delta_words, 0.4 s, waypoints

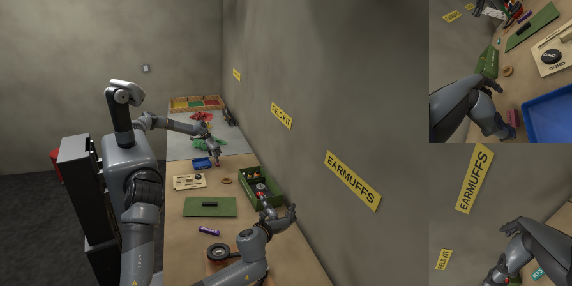R 219 602 642, 10 -4 99, 93 36 -8, 96, tips 17 -13 122, 29 106 123, 6 107 125, -18 107 121. L -7 834 1325, 22 97 9, -59 6 81, 53, tips 17 1 124, 28 -93 125, 6 -44 75, -13 -40 66. Base. Camera 1709, -1 48 88, 100 1 0

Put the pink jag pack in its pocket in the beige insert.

R right 0t500500500i500500500r500500500 L right 10 down 14 away 13 tipaway 2 cw 11 tipright 5 close 1t500500500i500501500m500500500r500500500 B500500500
